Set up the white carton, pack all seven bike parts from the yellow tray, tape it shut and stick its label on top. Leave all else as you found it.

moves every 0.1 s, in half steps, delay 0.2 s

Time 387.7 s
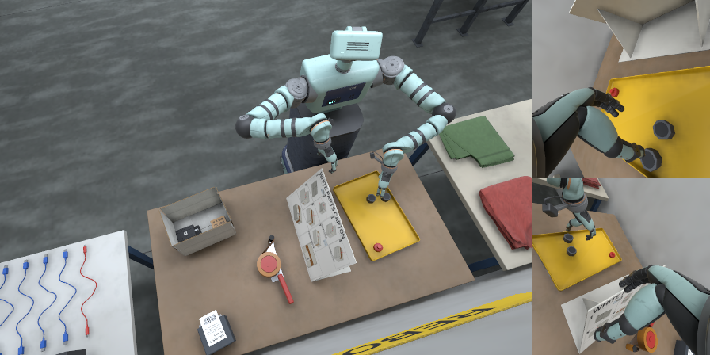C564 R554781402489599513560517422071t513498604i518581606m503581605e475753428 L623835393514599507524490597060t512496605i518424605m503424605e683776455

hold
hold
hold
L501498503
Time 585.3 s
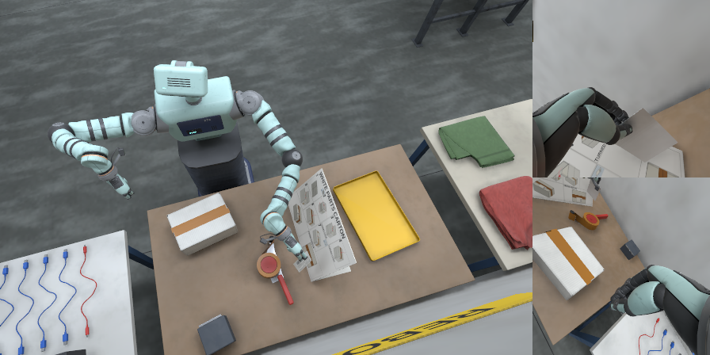C564 R362771367491598515555517418000t513537604i518546605m504542605e296747419 L527819312536587465438550560000t513465603i518457604m503455604e522793413

hold
hold
hold
R511520498498486495500 L469490520497516501500
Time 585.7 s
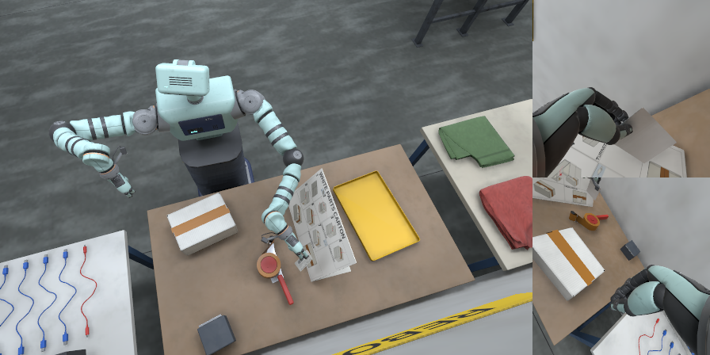C564 R363771367490598515555517418000t513537604i518546605m504542605e296747419 L528819312536587465438550560000t513465603i518457604m503455604e522793413

R522542491493470489500 L439484539494530504500
R523548489492466488500 L428482546494534504500
R522548487492466488500 L424482544496536505500
R523550485493466489500 L423484542496536505500e530496528
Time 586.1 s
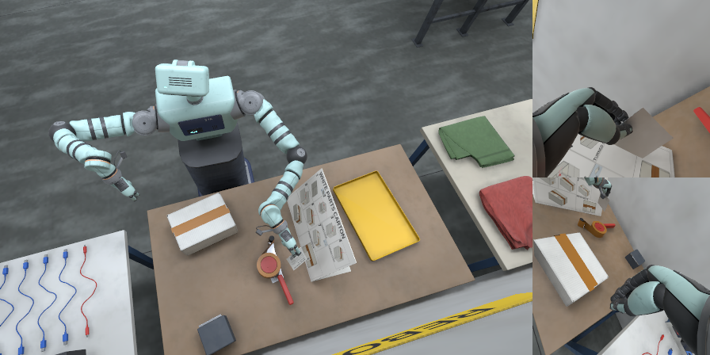C564 R367778365494599510569511429000t513537604i518546605m504542605e295749420 L516816318527586457449551569000t513465603i518457604m503455604e528795420

R523552485493466489500 L423486540496536505500e527492525
R522550487492466486500 L425486541496536505500e523494524
R522548487492466486500 L426484543494536504500
R524548488493466489500 L426482543494536504500
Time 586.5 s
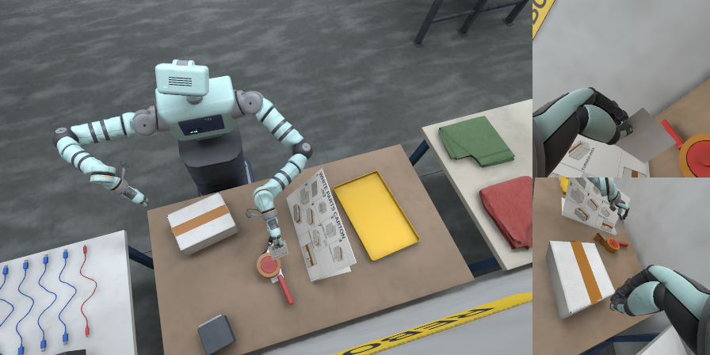C564 R372790361502600504586501449000t513537604i518546605m504542605e295757416 L499813326512585448467552579000t513465603i518457604m503455604e534794425

R524550488493466489500 L425482542496538505500
R522552487492464488500 L425484541496538505500
R522550487492466488500 L425484541496536505500
R524548488493466489500 L425482542496536505500e508490503
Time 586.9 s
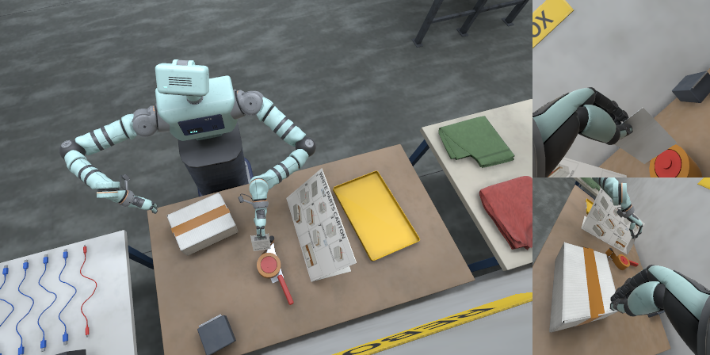C564 R377802357510599501596490475000t513537604i518546605m504542605e297772409 L482810335495583444488555583000t513465603i518457604m503455604e537793429

R522546487493468489500 L425482542494538504500t500491497m501506497e504488500
R514526492496480494500 L425484541494538504500e501492498
L425484541496536505500e498494495
R502496505 L425482542495536507500e495494492
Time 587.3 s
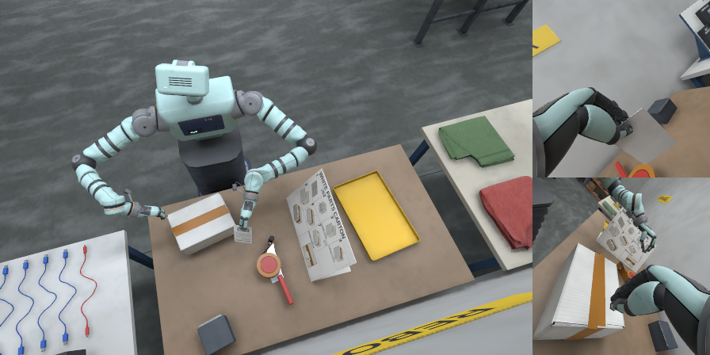C564 R382812354518598500598482497000t513537604i518546605m504542605e302784404 L464807343477580445510558581000t513465603i518457604m503456604e538792429

L425482542496538505500e492494486
L426482539494538504500e489494483
L426484539494536504500e486492480
L426484539496536505500
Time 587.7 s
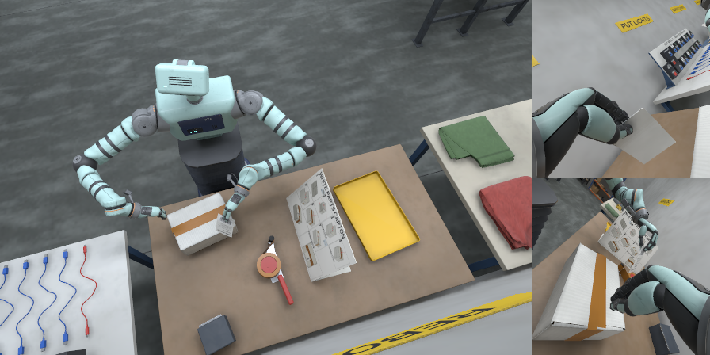C564 R382812355517598500598483497000t513537604i518546605m504542605e302784404 L447803352460577451529562573000t513465603i518457604m504456603e536791426

L424482538496538505500
L426482539494538504500
L425484541496536505500
L425482541496536505500
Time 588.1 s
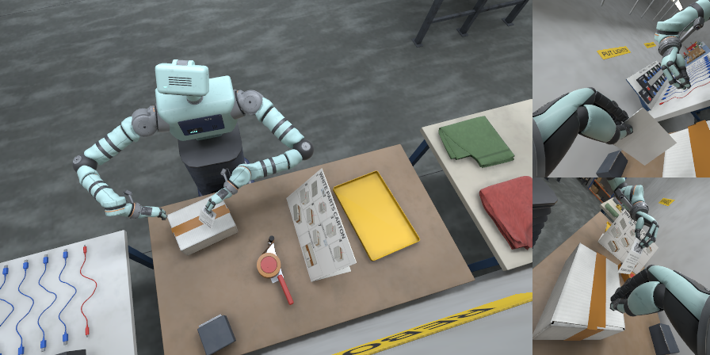C564 R382812354517599500598483497000t513537604i518546605m504542605e302784404 L430800360446574461546565560000t513465603i518457604m504456603e532788421

L428488537494534504500
L445516529496528505500
L463540520499520504500
L483530511
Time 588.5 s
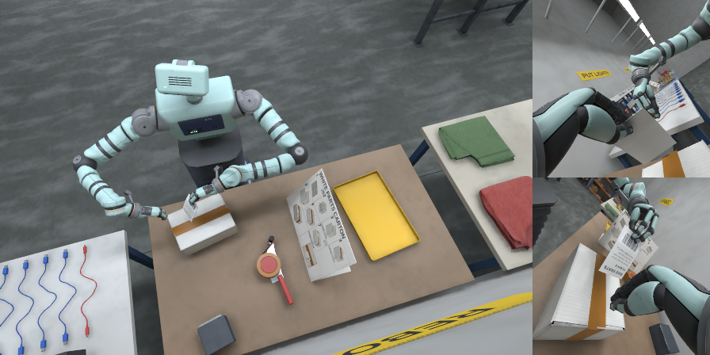C564 R382812354517598500598483497000t513537604i518546605m504542605e302784404 L414800368435571473557569545000t513465603i518457604m504456603e525787414

L498508506
hold
hold
hold
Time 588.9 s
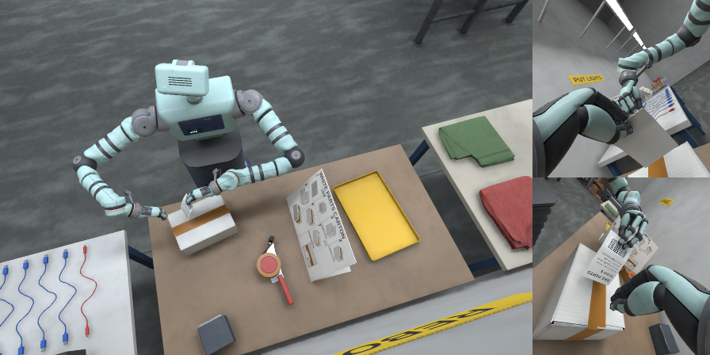C564 R382812354517599500598483497000t513537604i518546605m504542605e302784404 L411804369434571476558569543000t513465603i518457604m504456603e523790413

hold
hold
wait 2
Le500504500
R501496503 Le495528507
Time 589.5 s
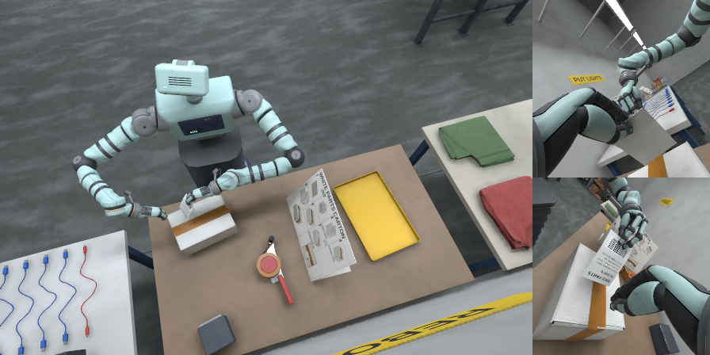C564 R382812354517598500598483497000t513537604i518546605m504542605e302784404 L411804369434571476558569543000t513465603i518457604m504456603e523790413

Le491550514
Le485564518
Le476576523
Le465586530
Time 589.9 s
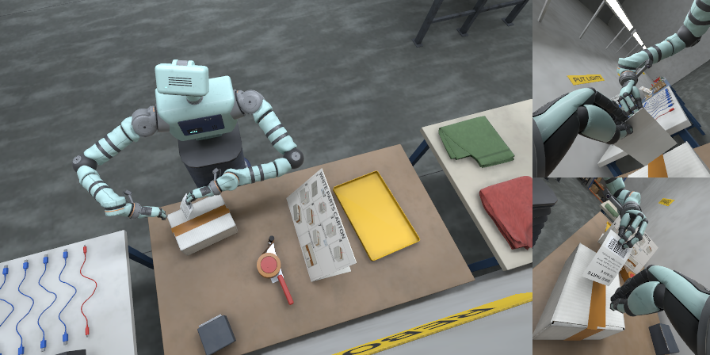C564 R382812354517598500598483497000t513537604i518546605m504542605e302784404 L411804369434571476558569543000t513465603i518457604m504456603e522800416

Le449594534
Le434596540
Le446566529
hold
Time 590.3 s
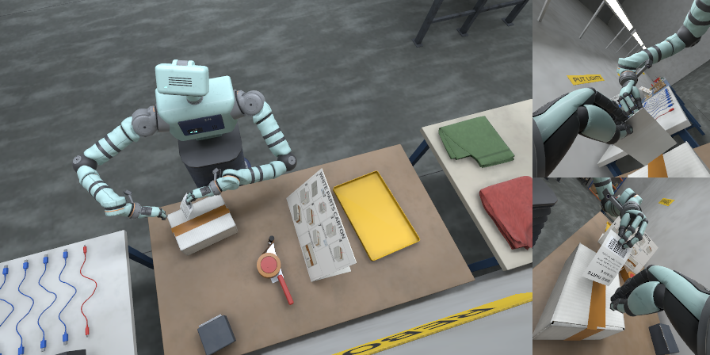C564 R382812354517598500598483497000t513537604i518546605m504542605e302784404 L411804369434571476558569543000t513465603i518457604m504456603e515815421

hold
hold
hold
R517520511 L511532506494510500500e516504514
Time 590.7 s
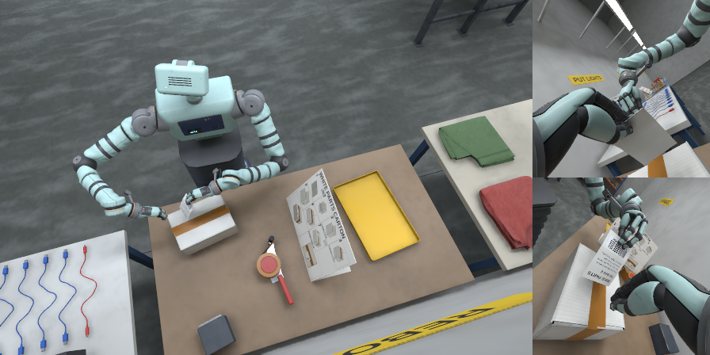C564 R382812354517598500598483497000t513537604i518546605m504542605e302784404 L411804369434571476558569543000t513465603i518457604m504456603e508823425

R534542519 L517564511489516500500e531504526
R540550519498502499500 L518560509493512502500e526506527
R538546518 L516544508e515508523
R522526515 L523540513
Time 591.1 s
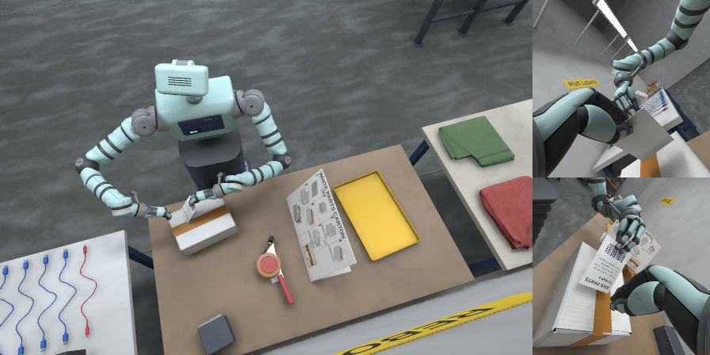C564 R388820357517598499598482496000t513537604i518546605m504542605e303789404 L414815370432569478561571535000t513465603i518457604m504456603e512824430

R506506507 L530540517500500500500t501489496i499507497
R501498503 L530542517t501487495
L527544514
L523544513
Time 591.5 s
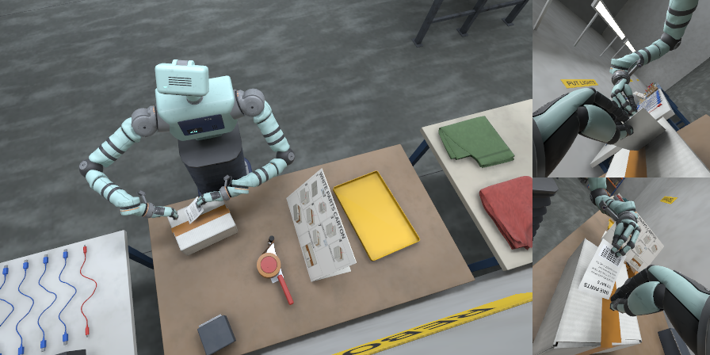C564 R390824359518598499598482496000t513537604i518546605m504542605e304792404 L420825373431569478561571534000t513466604i518457604m504457603e517827437

R507500505 L515540510i499507497
R536516518 L509522505
R564534530 L503504503
R559540530
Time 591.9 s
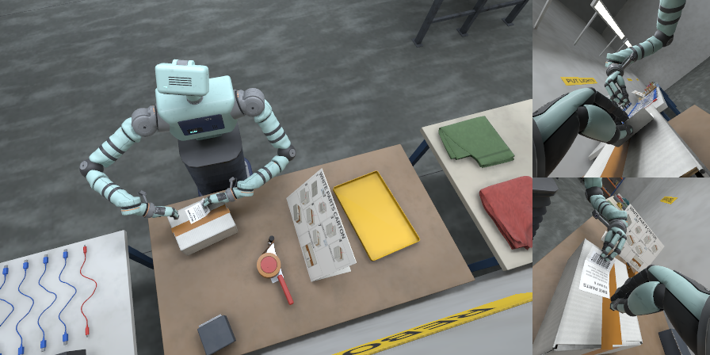C564 R394826360518598499598482496000t513537604i518546605m504542605e306794403 L423833375431569478561571535000t513466604i518457604m504457603e517830443

R541542522
R524536515
R512528509
R505514504
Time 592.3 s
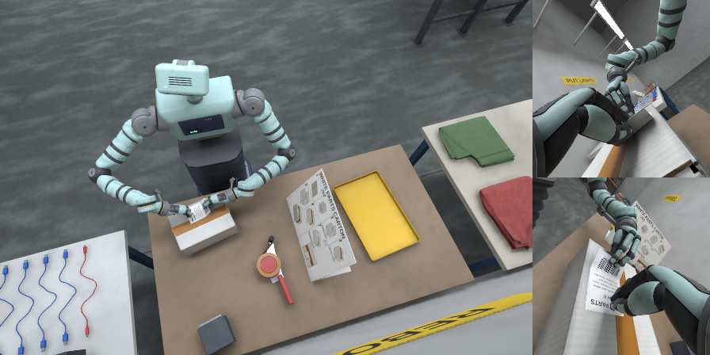C564 R403835365518598499598482496000t513537604i518546605m504542605e311802401 L423833375431569478561571535000t513466604i518457604m504457603e517830443

Rt501509497i499494498m500497499
Rt503521489i499485493m500492496
Rt505532480i498478488m501488493
Rt505529482i499480489m501490494
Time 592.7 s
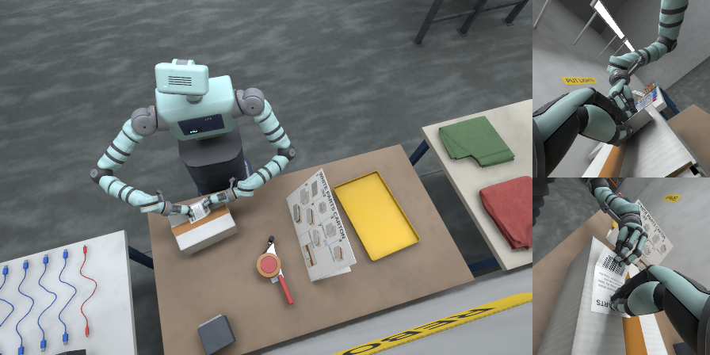C564 R404837365518598499598482496000t512539604i517545605m503541605e311802401 L423833375431569478561571535000t513466604i518457604m504457603e517830443

Ri500479489m502492495
Rt506527482i498479488m501491495 Lt501494498i500504499m500502499
Lt499500500i500499500m500501500
Lt500501500m500499500
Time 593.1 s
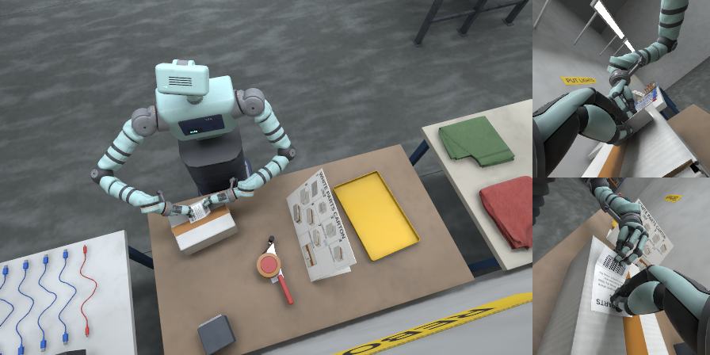C564 R404837365518598499598482496000t512543602i518544605m504539604e311803401 L423833374431569478561571535000t513466604i518457604m504457603e517830443

Lt500502500i500498500m500498500
Lt500502500i500498500m500497500
Lt500503500i500497500m500497500
Rt504520487i498486492m501493496 Lt500510500i500490500m500491501
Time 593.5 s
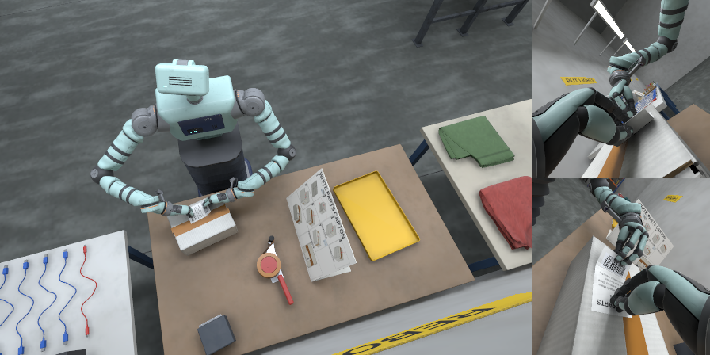C564 R404837365518598499598482496000t512544602i518542604m503539604e311803401 L423833375431569478561571535000t513468604i518455604m503455603e517830443

Rt502513492i499491496m500496498 Lt500511500i500490501m500491501
Rt501505497i500496499m500499500 Lt500511500m500493501
Rt500495501i500502502m501502502 Lt500508500m500496501
Rt500495501i500502501m501502501 Lt501506500i500498500
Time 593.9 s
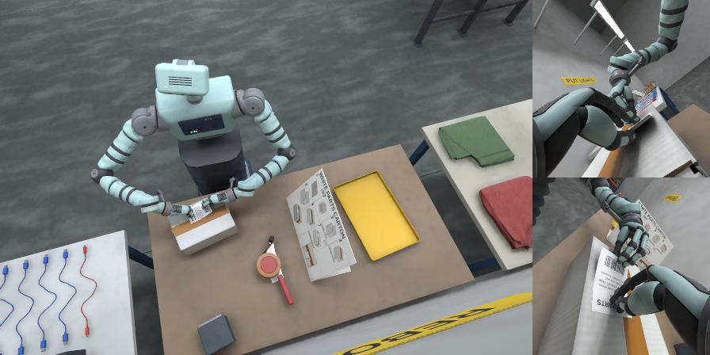C564 R404837365518598499598482496000t512545601i519542604m502539603e311803401 L423833375431569478561571535019t512477604i518446605m503446604e517830443

hold
Rt499497500 Lt501502500
Rm500501501 L503494503t500500501
Ri500500501 L503494503t500496500
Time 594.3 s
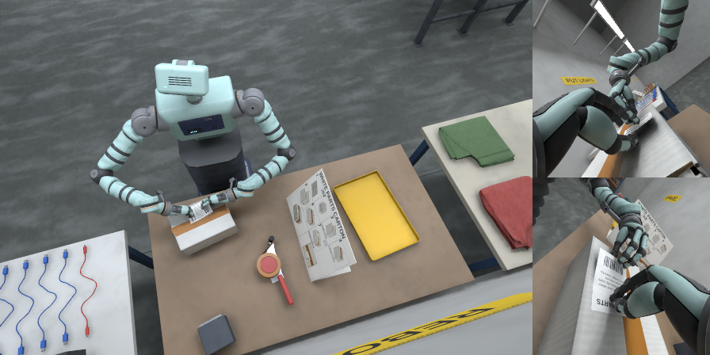C564 R404837365518598499598482496000t513542601i520545605m503539604e311803401 L423833374431569478561571535026t513482604i518444605m503444605e517830443

Rt498497501 Lt500495500
L505496504t500496500
Ri500501500 L511496506
Rt498497500 L519492511501500498500
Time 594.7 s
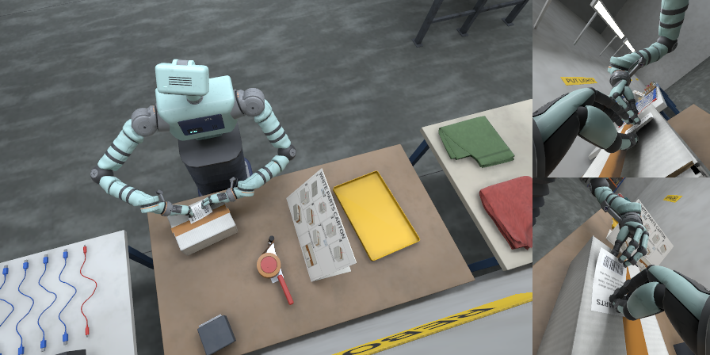C564 R404837365518598499598482496000t513541601i520545606m503539604e311803401 L424833375431569478561571535022t513478604i518444605m503444605e518829443

L534488519501500496500
L532484516502500488500
Ri501502500 L512482507503500474500
L496482500504500465500
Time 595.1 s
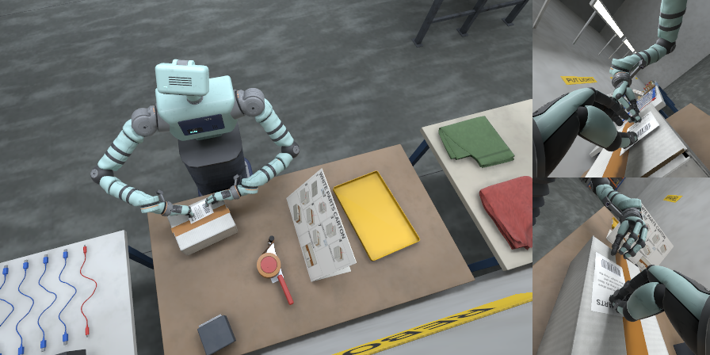C564 R404837365518598499598482496000t513540601i520544606m504538604e311803401 L429831377433571478563569535021t513478604i518444605m503444605e522828445

Rm499503502 L490482498504498465500
L489484496506498466500
L485488494509500465500
Rt497497500 L483494494511500466500
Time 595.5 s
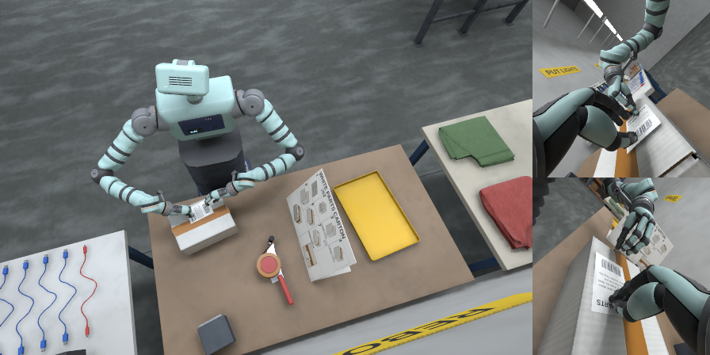C564 R404837365518598499598482496000t513540600i520544606m503538604e311803401 L429828377456588481579547538021t513478604i518444605m503444605e526816433

Ri501503501 L479502492514500467500
L476508491516500468500
L476510491514500469500
L479514492513500471500
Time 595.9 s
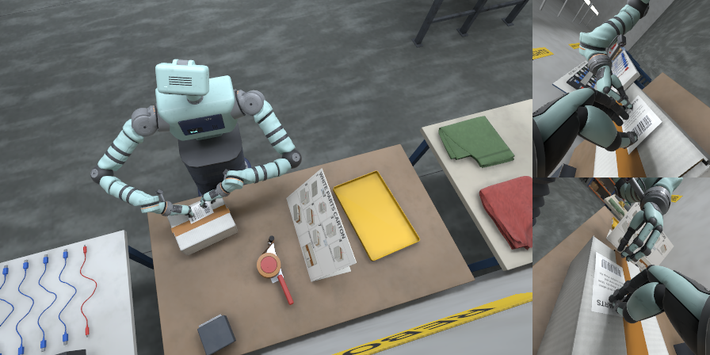C564 R404837365518598499598482496000t513540600i520544606m503538604e311803401 L426829375478597490588525542021t513478604i518444605m503444605e522808422

Ri500501500 L483518494512500474500
L489522496507500481500
Rm500503501 L494524500
Ri499499499 L499518502
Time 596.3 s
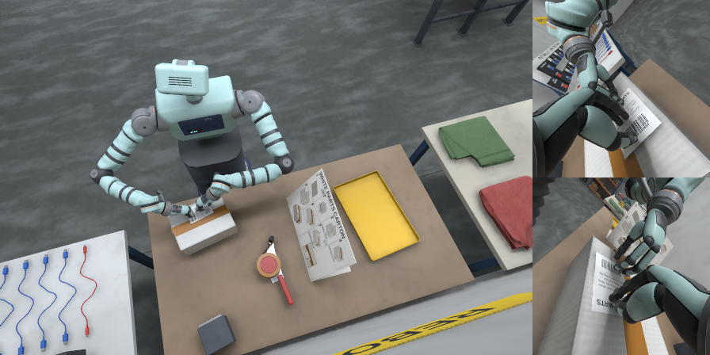C564 R404837365518598499598482496000t513540600i521546607m503538604e311803401 L422834373500600500590500543021t513478604i518444605m503444605e511800409

hold
R496486499i498498499m500502501 L496492499
R485460494 L481472493e481492487
R467442486 L466470487
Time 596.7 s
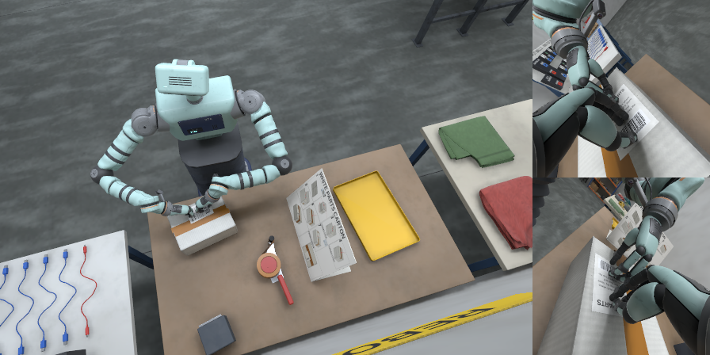C564 R404836365518598499598482496000t513540600i520546606m503539604e311802401 L421836373500600500590500543021t513477604i518444605m503444605e510800409

R443444477t497498501 L457490484500500500500
R425448468t496489503i500497500m500503502 L463510484
R420446464 L483520494
R440456473 L499518502
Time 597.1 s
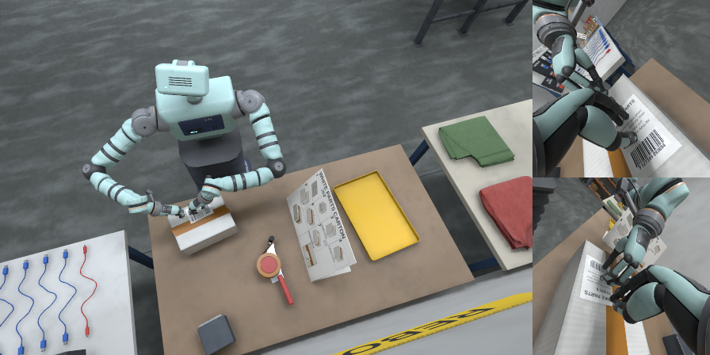C564 R392824359518598499598482496000t513539600i519546606m503539604e305792403 L413834369501600500590499543021t513477604i518444605m503444605e502799405

R474478488i499498499 L503508503
Rt500497501 L505486504
Rt501495501i499499500 L511456506
Rt503508497i499491497m500496498 L527436512
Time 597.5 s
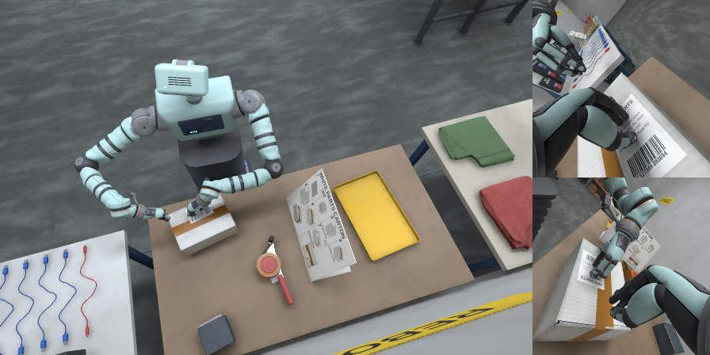C564 R384819355518598499598482496000t509529603i518542605m503541606e302788405 L413836369500600500590500543021t513477604i518444605m503444605e501801406

Rt504522490i498483492m501491495 L552436526
R502496505t505530484i497478487m501489493 L574444536
Rt504523488i498485491m500492495 L588454543
Rt503513494i499491495m499495497 L572468535
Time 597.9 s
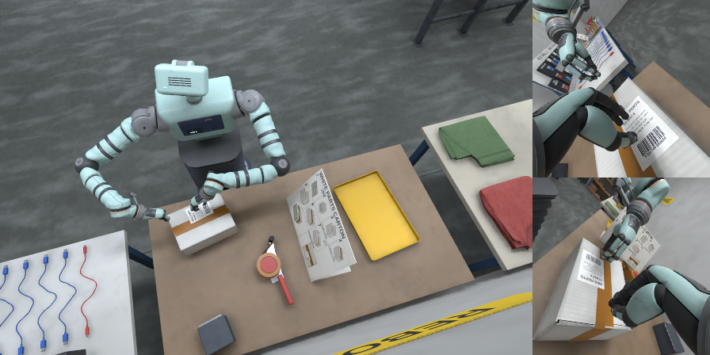C564 R384819355518598499598482496000t510535600i517535603m505539604e302788405 L423823374500600499590500543021t513477604i518444605m503444605e513792407

Rt503505498i501498499m499497498 L535486520
Rt502497501i502503502m499500500
Rt501494502i501506503m500502501
hold
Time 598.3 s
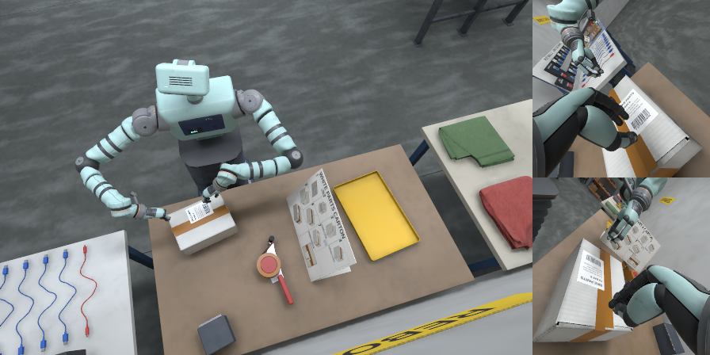C564 R384819355518598499598482496000t510535600i519535603m503540605e302788405 L432819379500600500590500543021t513477604i518444605m503444605e521789412

R503502516494494500500m500501500 L493502512494502498500t500496500i500504500m500505500
R502510539485484499500t502510497i499493497m500496498 L481510534483506494500e486518497
R503514555480478497500t504523489i498485492m501491495 L471516549476510489500t500496500i500504500m500505500
R502516558476476495500t505528485i497482489m501490494 L467520554474510488500t500496500i500505500m500505500
